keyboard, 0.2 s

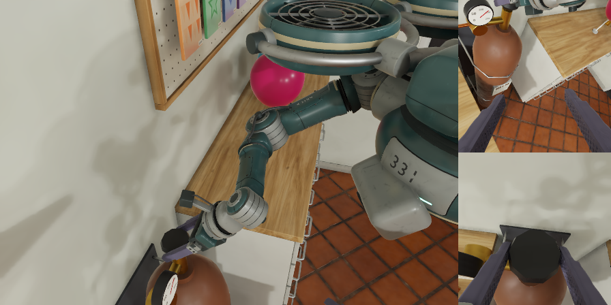R -130 588 407, -67 72 18, 27 0 96, 63. L 111 475 177, -19 71 68, 65 -43 62, 80. Camera 1851, -1 63 77, 100 2 0

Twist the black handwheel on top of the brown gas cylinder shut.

R> e8 x10
